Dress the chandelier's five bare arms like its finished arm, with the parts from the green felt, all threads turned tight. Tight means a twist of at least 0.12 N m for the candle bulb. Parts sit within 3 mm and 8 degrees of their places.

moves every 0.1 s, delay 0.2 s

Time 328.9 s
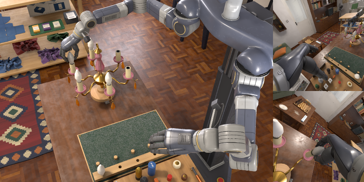C546 R411746546497600501403497476026t514526624i524567626m506567625r490541557l479541552e503692597 L526698383487591540599516495096t515512623i521394624m504394625r487393622l472396602e592720383

R501498500499526501500e488489486
R501498501499526500500t508523494r500501499l500500499
R501498501499526500500t510523494
R501498501500526500500
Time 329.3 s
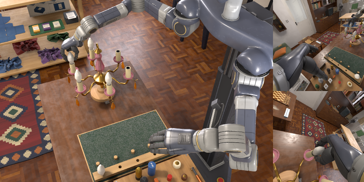C546 R411746545497600500401497514025t510526624i524566625m506567625r490542557l478542552e500688593 L526698383487591540599516495096t515512623i521394624m504394625r487393622l472396602e592720383

R501498501500521500500t513521494i498490497r500501500
Rt514519495i498490497m500491497
R501497499500503501500t515517495i498491497m500493497
Rt515516496m500494498
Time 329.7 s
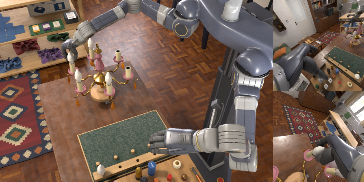C546 R411746546498600501413498548024t508527624i524566626m506566625r490542556l478542551e495687587 L526698383487591540599516494096t515512623i521394624m504394625r487393622l472396602e592720383

Rt514514496i497492497
Rt506508499i499496499m500497499
Rt496501499i501500500m500499500
Rt496500499i501501500m500502500
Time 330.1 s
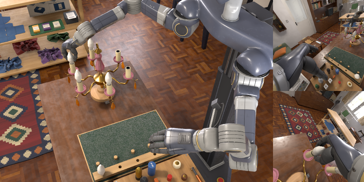C546 R411746546497600501414497550026t513525624i524566625m506566625r490543556l478542551e494687586 L526698383487591540599516494096t515512623i521394624m504394625r487393622l472396602e592720383

Rt498499500i500503500m500503500
Rt499498500i500504500m500504500
Rt502494500i500508500m500507500r500499502l500499501
Rt504493500i499507500m500507500r500500504l501497503
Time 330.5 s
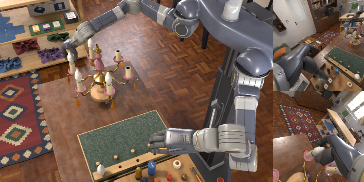C546 R411746546497600501414497551030t509523624i525568625m506568625r490543556l478542551e494687586 L526698383487591540599516495096t515512623i521394624m504394625r487393622l472396602e592720383

Rt504496500r500499504l501498505
Rt503499500r500497504
Rt502500500r500498504l500500502
Rr500498503l500500502
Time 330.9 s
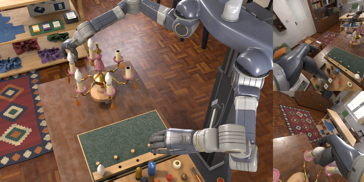C546 R411745545497600501414497551044t512517624i524576626m506576625r490542560l479539554e494687586 L526698383487591540599516495096t515512623i521394624m504394625r487393622l472396602e592720383

R501498500r500500502
R501496500r500500502l500500502
R501492501
R502484501r500500502l501500502
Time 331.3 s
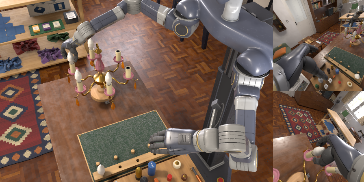C546 R411745545497600501414497551045t514517624i524577626m506576625r490540564l478539557e494687586 L526698383487591540599516495096t515512623i521394624m504394625r487393622l472396602e592720383

R502473500
R500469500
R497473501e499486495
R489475502
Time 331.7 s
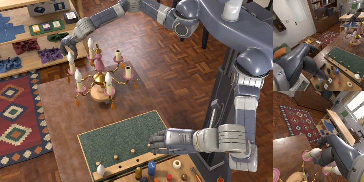C546 R411738545497600501414497551045t514517624i524577626m506577625r490540566l479539559e495684586 L526698383487591540599516495096t515512623i521394624m504394625r487393622l472396602e592720383

R478475503
R471475504
R470476504
R476480504
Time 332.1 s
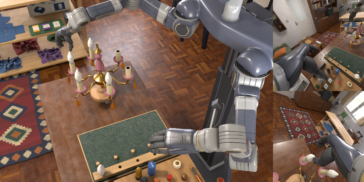C546 R406727546497600501414497551045t514517624i524577626m506577625r490540566l479539559e493679582 L526698383487591540599516495096t515512623i521394624m504394625r487393622l472396602e592720383

R486486503
R494492502
R499496501
hold
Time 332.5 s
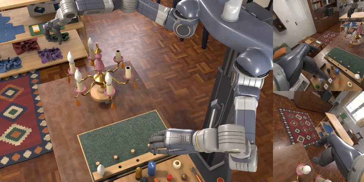C546 R395719547498600501414498551045t514517624i524577626m506577625r490540566l479539559e489678572 L526698382487591540599516495096t515512623i521394624m504394625r487393622l472396602e592720383

hold
hold
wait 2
R501501501
hold
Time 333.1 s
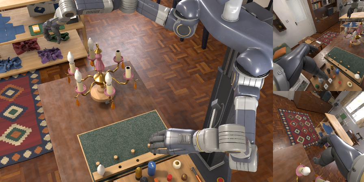C546 R394718547497600501414497551045t514517624i524577626m506577625r490540566l479539559e488677572 L526698383487591540599516495096t515512623i521394624m504394625r487393622l472396602e592720383

hold
hold
hold
Re497508497
R501499500e497514497
